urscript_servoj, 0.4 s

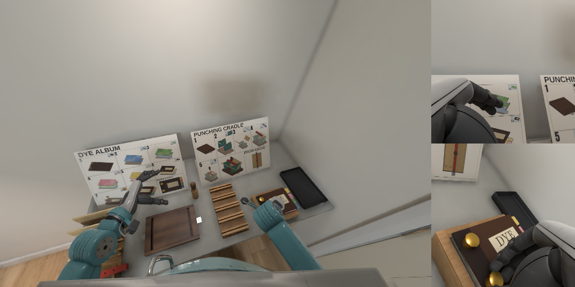R joints -10 13 -27 114 -30 -92 81, 312 -236 75, 0 0 -100, 59 -81 0, 15, tips 14 32 124, 24 62 126, 6 62 126. L joints -31 12 2 132 27 -29 32, 360 191 230, 49 -60 -63, -87 -39 -31, 96, tips 15 12 123, 21 -106 124, 4 -106 125. Torso joints 508. Base. Camera 101 -3 716, 70 -2 -72, -3 -100 0
servoj([-0.1770, 0.2352, -0.4745, 1.9837, -0.5308, -1.6081, 1.4114]) # right
rq_move(214) # right
set_thumb([0.014, 0.032, 0.124]) # right
set_index([0.024, 0.062, 0.126]) # right
set_middle([0.006, 0.062, 0.126]) # right
servoj([-0.5429, 0.2046, 0.0354, 2.3037, 0.4797, -0.5067, 0.5556]) # left
rq_move(0) # left
set_thumb([0.015, 0.012, 0.123]) # left
set_index([0.021, -0.106, 0.124]) # left
set_middle([0.004, -0.106, 0.125]) # left
set_torso([0.508])
set_base([0.000, 0.000, 0.0000])

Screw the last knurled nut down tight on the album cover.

servoj([-0.2214, 0.4179, -0.5120, 2.0633, -0.3812, -1.4003, 1.2323]) # right
rq_move(188) # right
set_thumb([0.014, 0.026, 0.124]) # right
set_index([0.023, 0.069, 0.125]) # right
set_middle([0.006, 0.068, 0.125]) # right
